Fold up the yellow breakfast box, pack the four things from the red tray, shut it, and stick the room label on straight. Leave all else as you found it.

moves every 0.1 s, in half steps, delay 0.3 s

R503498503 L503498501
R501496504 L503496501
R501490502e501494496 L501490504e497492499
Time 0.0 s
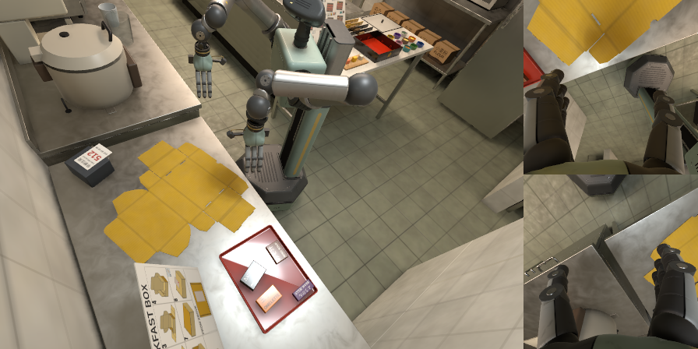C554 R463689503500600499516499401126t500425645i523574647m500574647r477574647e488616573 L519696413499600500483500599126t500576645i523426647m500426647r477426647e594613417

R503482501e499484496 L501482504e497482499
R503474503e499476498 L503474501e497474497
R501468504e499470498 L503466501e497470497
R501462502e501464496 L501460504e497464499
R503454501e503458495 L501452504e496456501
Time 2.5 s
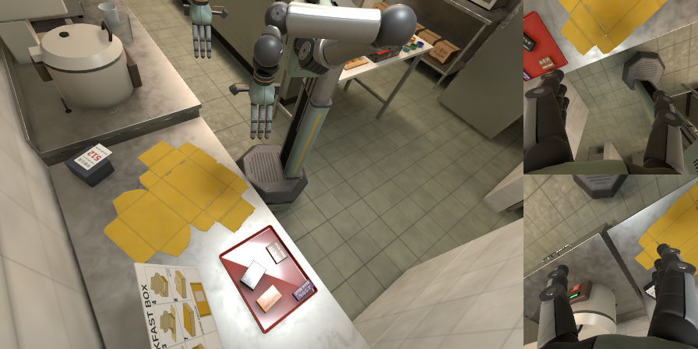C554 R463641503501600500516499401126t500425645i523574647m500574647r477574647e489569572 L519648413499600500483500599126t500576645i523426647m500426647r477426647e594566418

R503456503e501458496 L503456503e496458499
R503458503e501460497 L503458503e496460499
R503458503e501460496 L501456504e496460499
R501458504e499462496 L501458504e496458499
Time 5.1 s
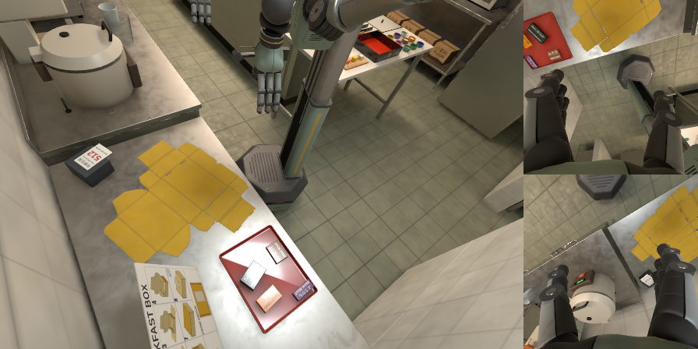C554 R463611503501600500516500401126t500425645i523574647m500574647r477574647e488538573 L518621411496600502471497596126t500576645i523426647m500426647r477426647e596539414

L490544495513454507500
L489548497513450507500
L484554501514446506500
L479556507516444505500e501560470
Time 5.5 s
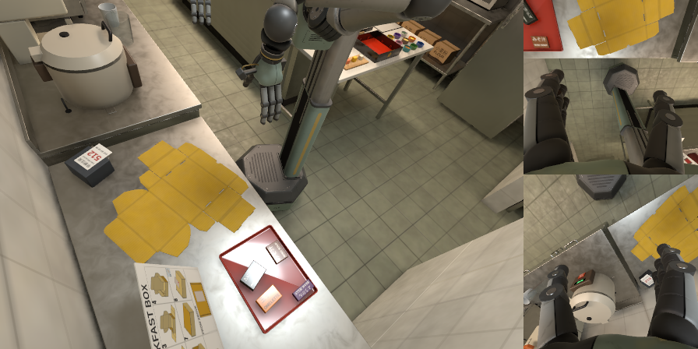C554 R463611503501600500516499401126t500425645i523574647m500574647r477574647e488538573 L517629409490599507446488583126t500576645i523426647m500426647r477426647e599547410

L475560514520442504500e498568467
L471564520522440504500e492570469
L466564525523440501500e485570471
L464564532523440499500e480568475
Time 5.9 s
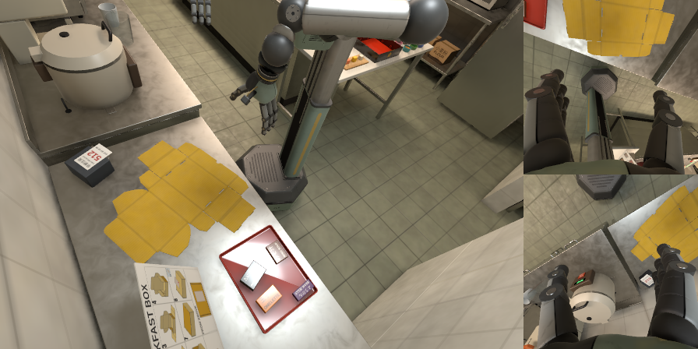C554 R463611503501600500516500401126t500425645i523574647m500574647r477574647e488538573 L512641408482597513418477553126t500576645i523426647m500426647r477426647e600558404

L458564540524438497500e471566475
L456562547525440494500e466562477
L455558552525442492500e460558479
L455556556525442492500e457560482
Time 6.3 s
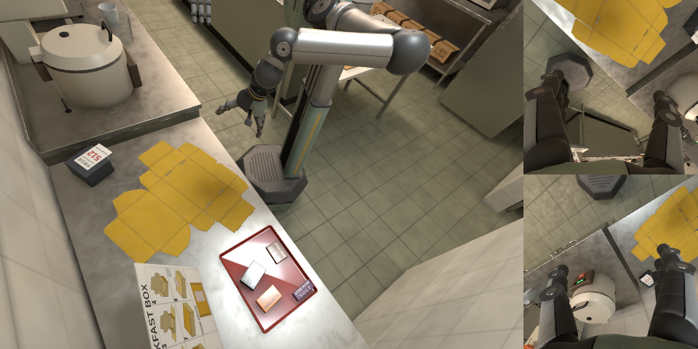C554 R463611503501600500516500401126t500425645i523574647m500574647r477574647e488538573 L505656413473594520404471506126t500576645i523426647m500426647r477426647e597573398

L454552561524444490500e451552484
L455548564524446490500e443546491
L459544563522448489500
L461538563522450489500
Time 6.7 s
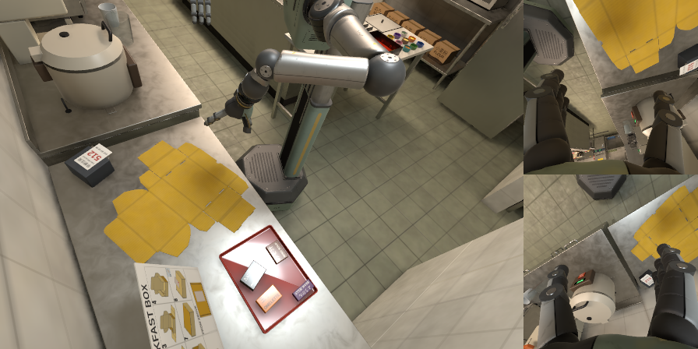C554 R463611503500600500516500401126t500425645i523574647m500574647r477574647e488538573 L494669424468591526411480459126t500576645i523426647m500426647r477426647e589586394

Re500502492 L465534563519452488500e441530498
L468530558515454489500e439518498
L467526556515454489500e434512502
L474526552513458489500e440512504
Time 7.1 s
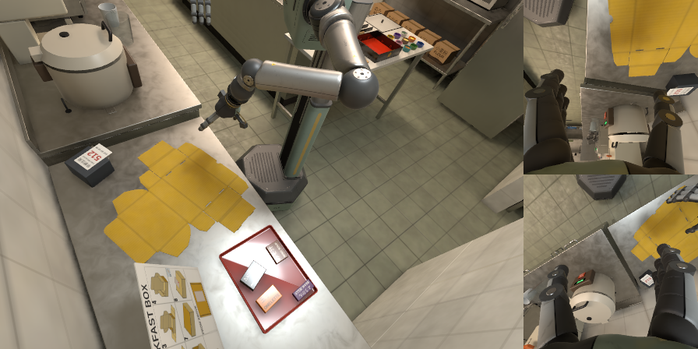C554 R463611503500600500516500401126t500425645i523574647m500574647r477574647e488538573 L484680438465589529434498425126t500576645i523426647m500426647r477426647e577596392

L480522544512462490500e445510507
L483518539510466493500e452506507
L485514532508468493500e454502508
L487512527506470494500e458498507
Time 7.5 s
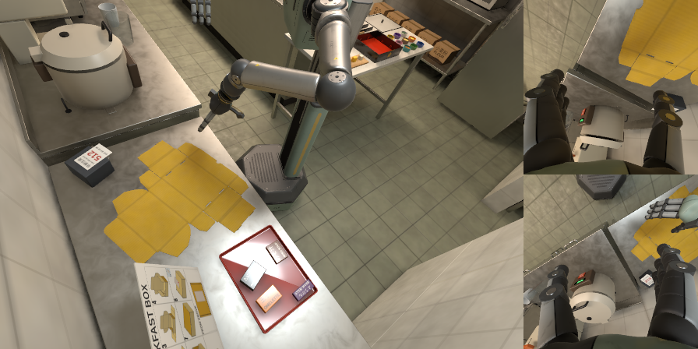C554 R463611503500600500516500401126t500425645i523574647m500574647r477574647e488538573 L477686449463589527463512408126t500576645i523426647m500426647r477426647e564599392

L489510524505474496500e461494508
L491508519503478497500e465496509
L492506515503482497500e471496507
L495504512504484499500e480494504
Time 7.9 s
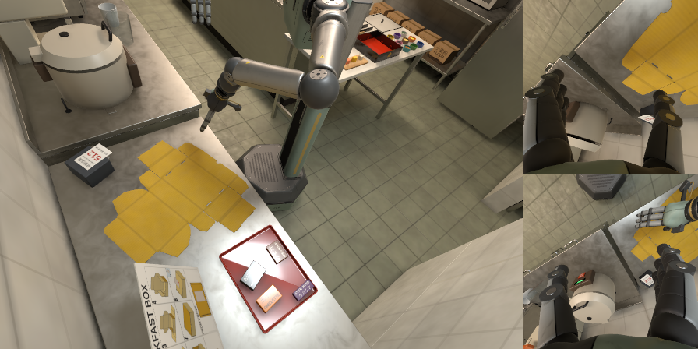C554 R463611503500600500516500401126t500425645i523574647m500574647r477574647e488538573 L473690456462589524488521403126t500576645i523426647m500426647r477426647e554600394

L497502509502488499500
L500502506500492500500
hold
hold
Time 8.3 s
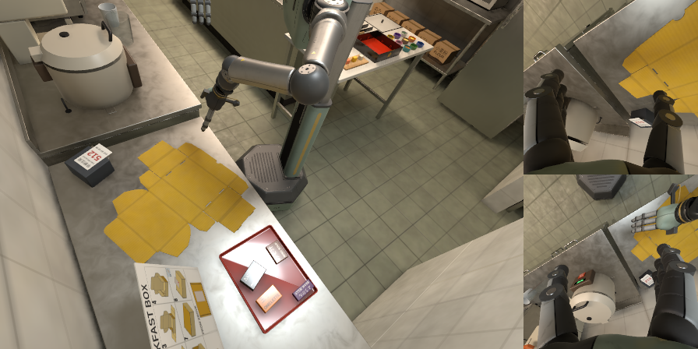C554 R463611503501600500516500401126t500425645i523574647m500574647r477574647e488538573 L471692459460589521503524403126t500576645i523426647m500426647r477426647e548598395

hold
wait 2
L504496505
hold
L501496504
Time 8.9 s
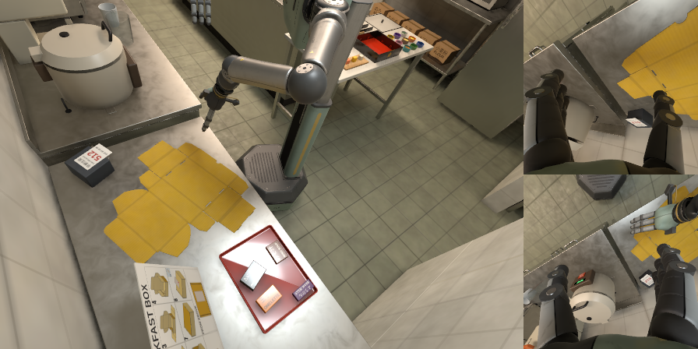C554 R463611503501600500516500401126t500425645i523574647m500574647r477574647e488538573 L470693460460589519506524403126t500576645i523426647m500426647r477426647e547599395

hold
hold
B500501502
B502508509
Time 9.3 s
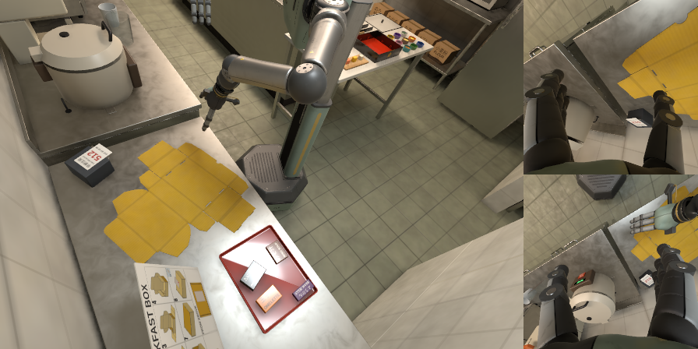C554 R463611503501600500516500401126t500425645i523574647m500574647r477574647e488538573 L470692460460589519506524403126t500576645i523426647m500426647r477426647e547599395

B505519522
B508530536
L503502489502500499500 B510540548
B511548556
B512552561
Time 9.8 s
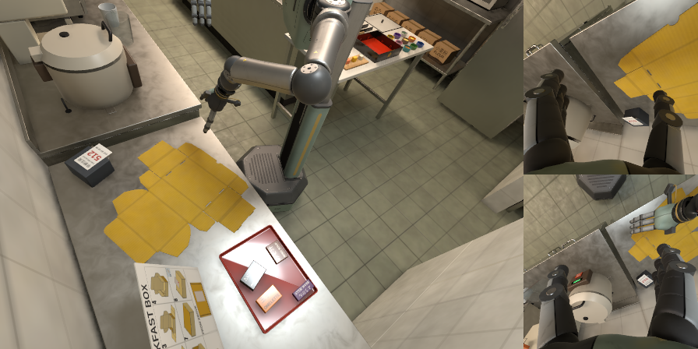C554 R464611497501600499519499402126t500425645i523574647m500574647r477574647e487538566 L472692455459590518509523403126t500576645i523426647m500426647r477426647e551599391

B512554564
B512553564
B511548558
L500496508 B510543552
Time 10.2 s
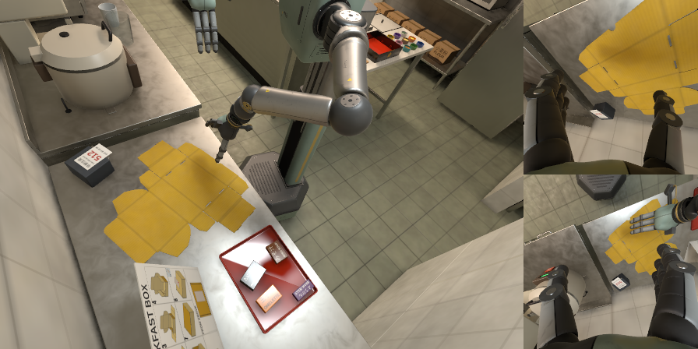C554 R470612462501600500532500405126t500425645i523574647m500574647r477574647e483539530 L485693421458590512523524406126t500576645i523426647m500426647r477426647e575598368

B508534541
B506525530
B503512515
hold
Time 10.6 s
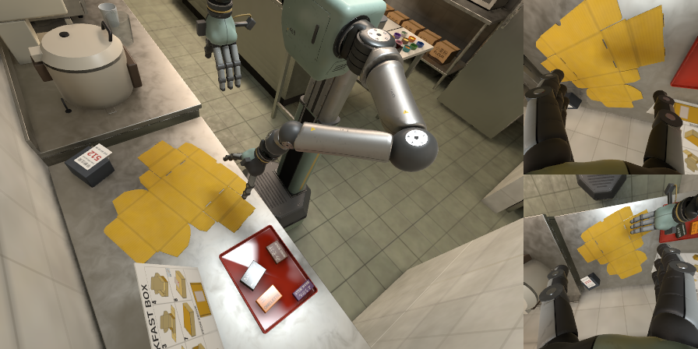C554 R489611416500600500551500414126t500425645i523574647m500574647r477574647e485538492 L511693379455589504541524412126t500576645i523426647m500426647r477426647e605598347

hold
hold
hold
hold
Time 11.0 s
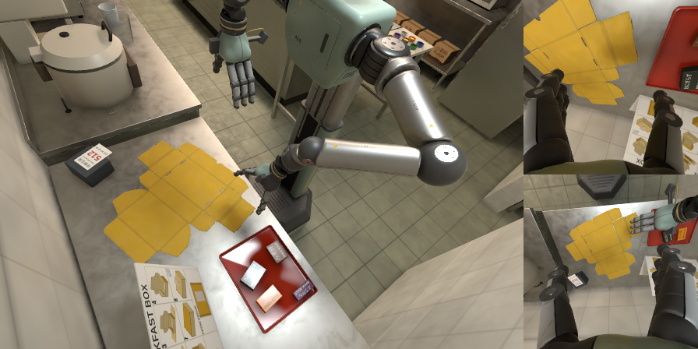C554 R496611403500600500556500417126t500425645i523574647m500574647r477574647e487538480 L520693368455589501546525415126t500576645i523426647m500426647r477426647e615598342

hold
hold
hold
hold
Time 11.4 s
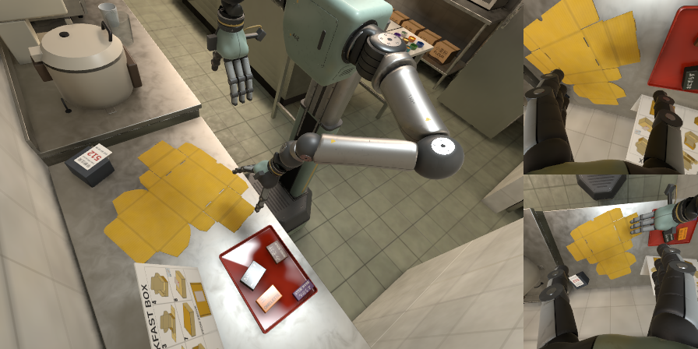C554 R495611405501600500556499417126t500425645i523574647m500574647r477574647e488539479 L519692370456590501546524415126t500576645i523426647m500426647r477426647e615598343

R498500507 L499498504
R493512504t500504500i500496500m500496500r500496500e501502497 L496504501t500496500i500504500m500504500r500504500
R484528503t500507500i500493500m500493500r500493500e499500503 L493508498500498500500t500493500i500508500m500507500r500507500
R468550506498498501500t500510500i500490500m500490500r500490500e486504509 L491510499t500490500i500510500m500510500r500510500
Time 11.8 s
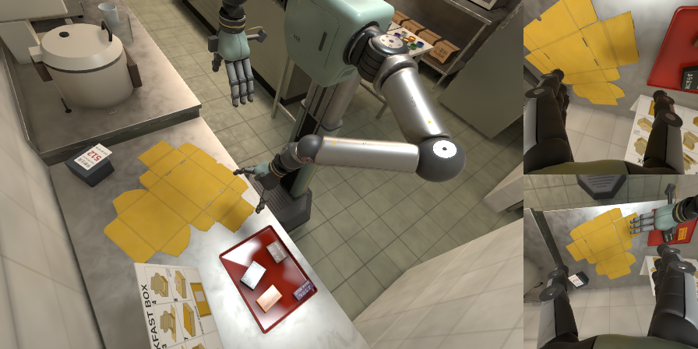C554 R495611405501600500556500417126t500425645i523574647m500574647r477574647e488538479 L519692369456590501546524415126t500576645i523426647m500426647r477426647e615598342

R452566509496496501500t500510500i500490500m500490500r500490500e464524511 L489510499500498500500t500489500i500510500m500510500r500510500
R443578512492494500500t500509500i500490500m500490500r500490500e448542514 L484512501500496500500t500491500i500510500m500511500r500511500
R439586513490494501500t500507499i500490499m500490499r500490499 L480516502500496500500t500492500i500510500m500511500r500511500
R437590513488492502500t500506499i500489499m500489499r500489499 L477522499500494500500t500494500i500511500m500511500r500511500
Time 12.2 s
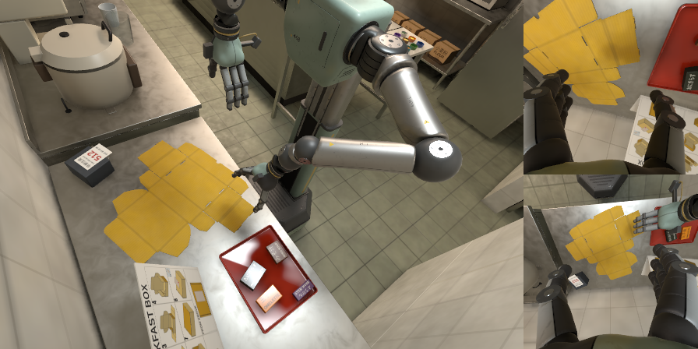C554 R491618405500600500556500417117t500431645i523566647m500566647r477566647e486539481 L518694369456590501547524415118t500569645i523434647m500433647r477433647e613599342

R438590511486490502500t500506500i500489500m500489500r500489500 L474526496500492500500t500494500i500511500m500511500r500511500
R440592510487488504500t500507500i500489500m500489500r500489500 L471530494498490501500t500493500i500511500m500511500r500511500
R440590510487488504500t500508499i500489500m500489500r500489500 L470530497498490501500t500492499i500511500m500511500r500511500
R438590511484488503500t500509500i500489500m500489500r500489500e460554525 L470530497500490500500t500491499i500511500m500511500r500511500
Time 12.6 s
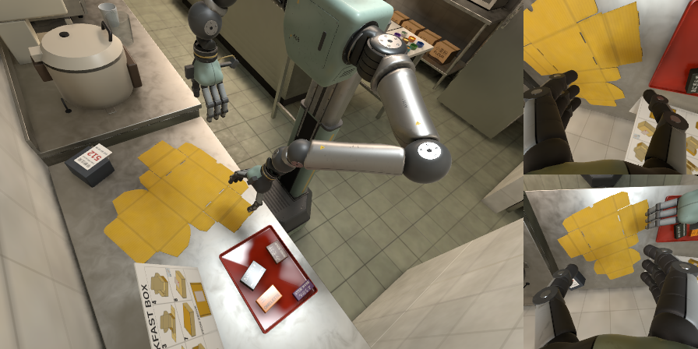C554 R477636407500600493560495420095t500441645i523553646m500553646r477553646e474549485 L513698368456590500550524417094t500559646i523446647m500447647r477447647e608601342

R437588511484488503500t500510500i500495500m500495500r500495500e464552526 L468528498500488500500t500491500i500505500m500505500r500505500
R437590511486490502500t500510500i500496500m500496500r500496500e469556520 L468530498498488501500t500490500i500505500m500504500r500504500
R437590511487490504500t500510500e471564520 L469532495498488501500t500490500
R437592511485488505500t500499500i500499500m500499500r500499500e472568519 L469532495500488500500t500500499i500502500
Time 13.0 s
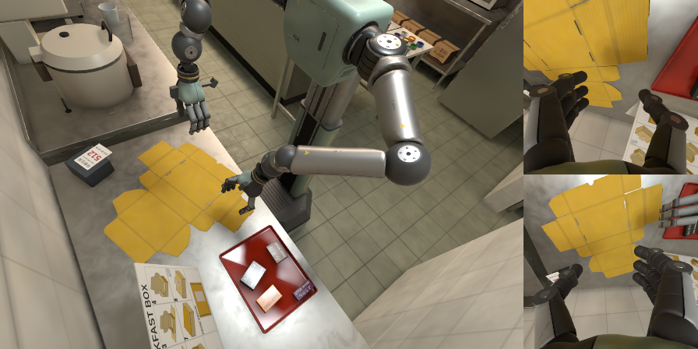C554 R463657408498599483567489427074t500448645i523540646m500540646r477540646e464560491 L506706366456590496556524421074t500551645i523459647m500460647r477460647e600605342

R436590510484488503500t500506500i500494500m500494500r500494500 L467530496500488500500t500490499i500507499m500507499r500507499
R436590510484490503500t500501500i500499500m500499500r500499500 L467530496500490500500t500498500i500501500m500501500r500501500
R438590509486490502500t500505500e483584518 L472528496500490500500m500501500r500501500
R437592511487488504500t500504499i500499500m500499500r500499500e489590512 L472528496499490503500t500498500i500497500m500498500r500498500
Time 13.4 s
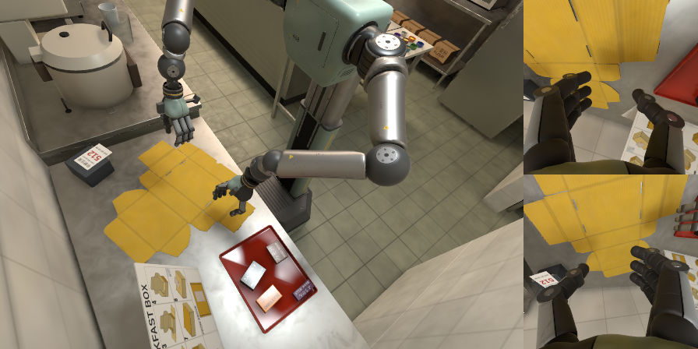C554 R449678410498596474574484434062t500458645i523537646m500537646r477537646e458573496 L499713365457590492563524426061t500542645i523464647m500463647r477463647e591610344

R438592509487488504500t500511498i500495499m500495499r500495499 L470528497499492503500t500498500r500498500
R438588509487492504500t500502500i500501500m500501500r500501500 L476524497500494500500
R442586508489492504500e512592492 L480518498500494500500m500499500r500499500
R444582507490494503500e519600481 L485514500
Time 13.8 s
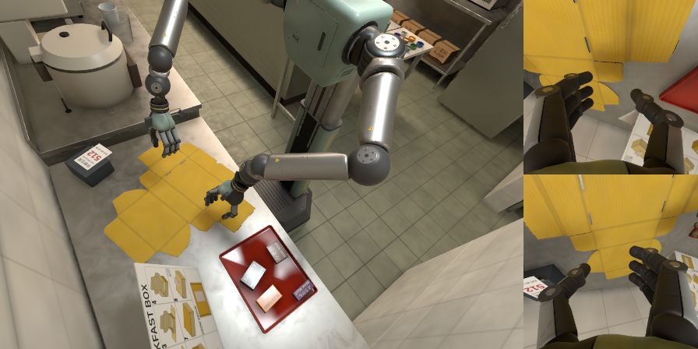C554 R435699411499593464579479443057t500460645i523535646m500535646r477535646e454591499 L492720363457590488569524431056t500539645i523465647m500465647r477465647e583615346

R451572505494496502500e532584467 L489510499498498501500
R466554504496498501500 L491508499500498500500
R478532503 L493508498500498500500
R490514503 L496504499
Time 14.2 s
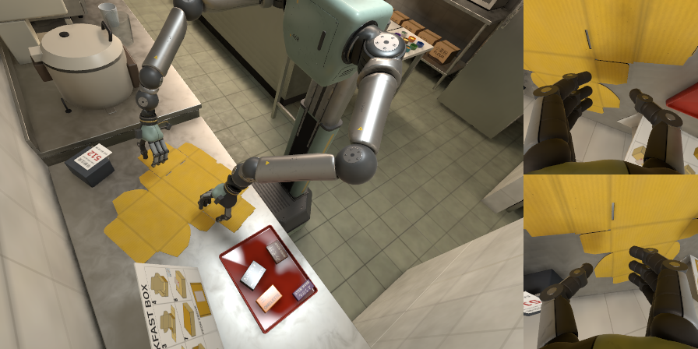C554 R421718413499590457583476450054t500463645i523535646m500535646r477535646e456610498 L487725362458590487571524434056t500538645i523464647m500464647r477464647e578618349

hold
hold
hold
hold
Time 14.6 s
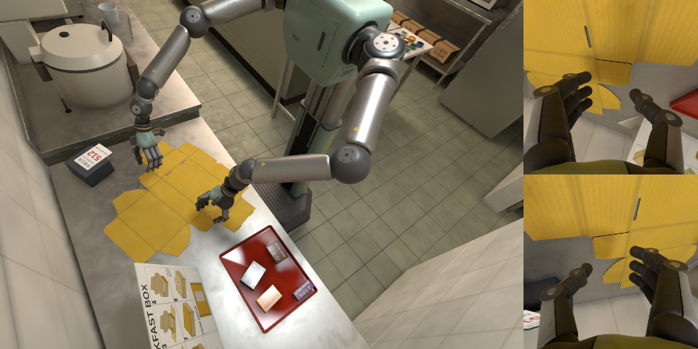C554 R415727413500590455584476451055t500463645i523536646m500536646r477536646e461619493 L485727362458590486572524435056t500538645i523464647m500464647r477464647e575619350

hold
hold
L503498501
R503496503 L504498499
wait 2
R503498503
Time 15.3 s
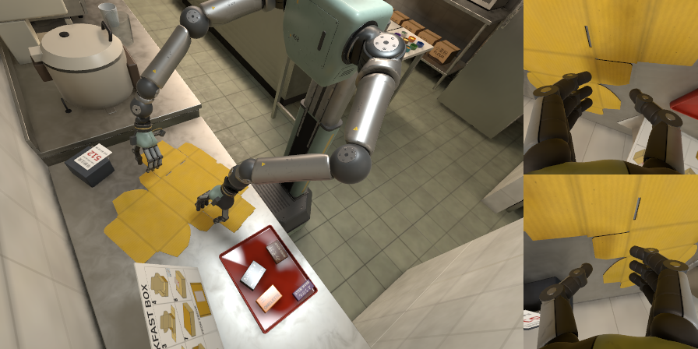C554 R415727413499589455584476451055t500463645i523536646m500536646r477536646e461619493 L485727362458590486572524435056t500538645i523464647m500464647r477464647e575619350

hold
R504502505 L501504504
R506512506 L504512505
R507524508 L508524506e490510507
R509534508 L510534505500498500500
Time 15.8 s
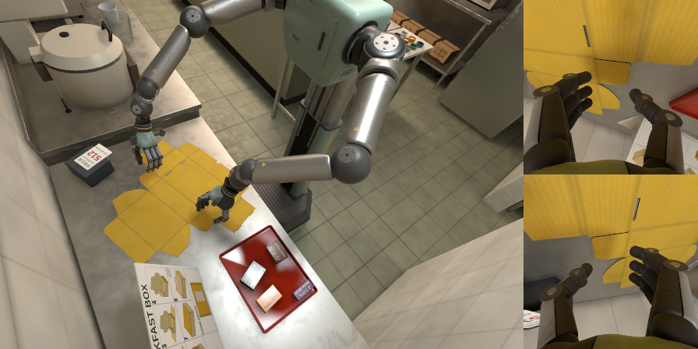C554 R415727413499589455584476451055t500463645i523536646m500536646r477536646e460619493 L485727361458590486572524435056t500538645i523464647m500464647r477464647e576619350

R509538508 L508536504
R506532506 L506532505
R506522505500500500500 L504522505
R506512505 L501514504
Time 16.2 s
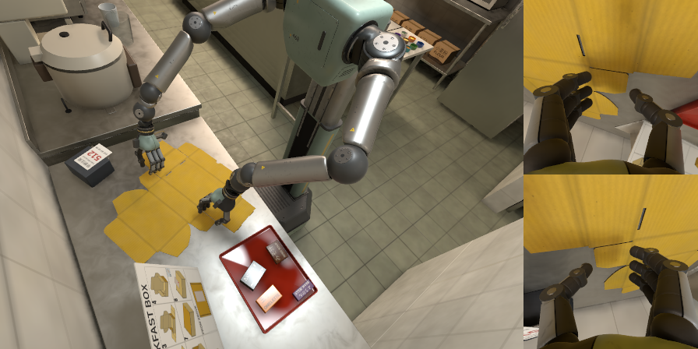C554 R416732414499590455584476451055t500463645i523536646m500536646r477536646e463623492 L487732362458590486573524435056t500538645i523464647m500464647r477464647e575622351

R506506505 L503508501
hold
Rt500498500
hold
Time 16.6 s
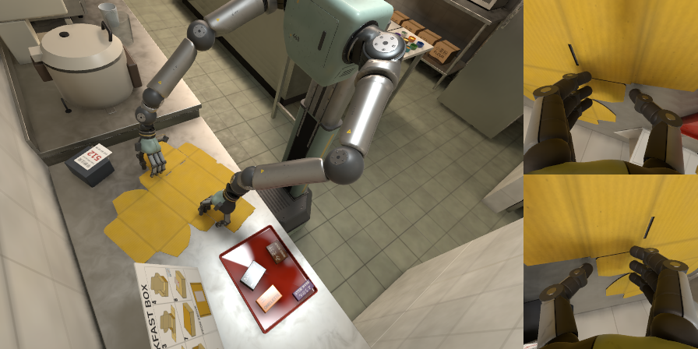C554 R416737415499590455584476451055t500463645i523536646m500536646r477536646e466628489 L487738363458590485573524436055t500537645i523464647m500464647r477464647e574625353

hold
R510504505t500497501 L502502506t500502501
R513502507 L501502510
R518502509t500497501 L501502516
R522500510 L502502520
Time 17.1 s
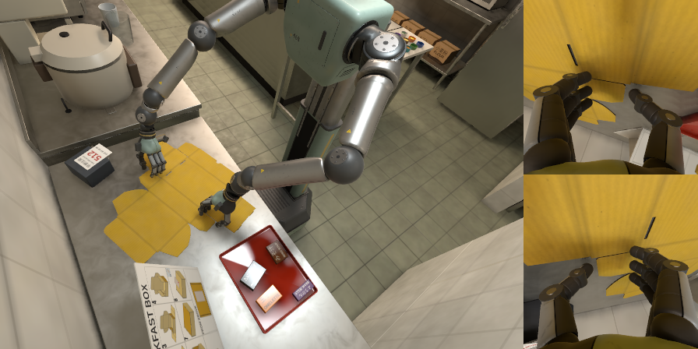C554 R416738415499590456584477451054t500464644i523536646m500536646r477536646e467629489 L487738363458590485573523436055t500537645i523464647m500464647r477464647e574625353

R520500510 L503502518
R513500508 L502500514
R508500506
hold
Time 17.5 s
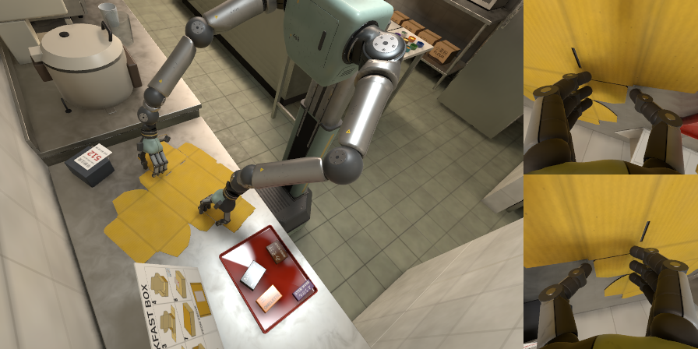C554 R418737415499590456584477451056t500462645i523536646m500536646r477536646e464626492 L487738365458590485573523435056t500538645i523464647m500464647r477464647e573625353

Rt500500501 Lt500499500
Rt500501500
B499500500
B490501500
B476501499
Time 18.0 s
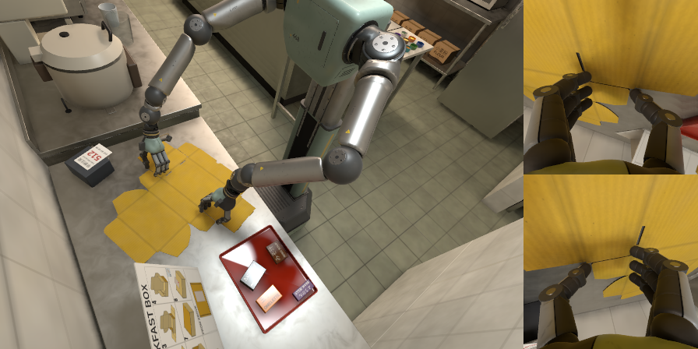C554 R420737416499590455584477451057t500461645i523536646m500536646r477536646e463626494 L487738366458590485573523435056t500539645i523464647m500464647r477464647e573625353

B464501498
B462501498
Lt500502500 B469501498
B485500499
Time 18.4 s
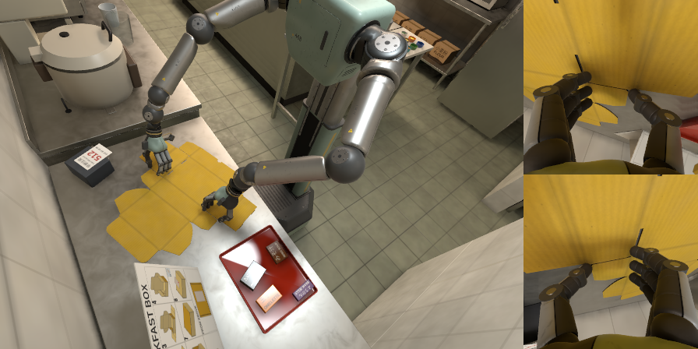C554 R422737417499590456584477451056t500462645i523536646m500536646r477536646e467625497 L489738368458590485573523435054t500536645i523464647m500464647r477464647e577625356

R494506495
L487510493
hold
hold
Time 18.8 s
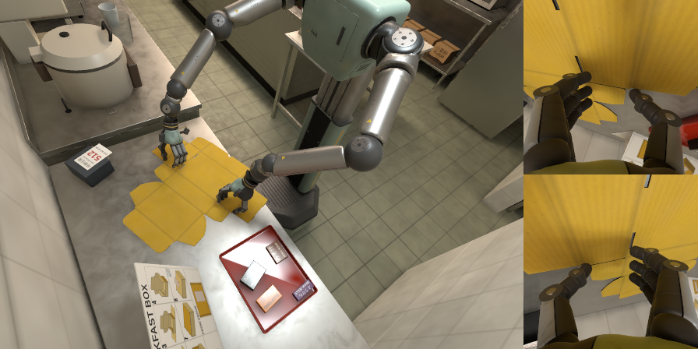C554 R436736427499589455584476451056t500462645i523536646m500536646r477536646e478626504 L503737377457589485572524435055t500538645i523464647m500464647r477464647e587626363

Rt500495501
Rt500495501
Rt500495501 Lt500502501
hold
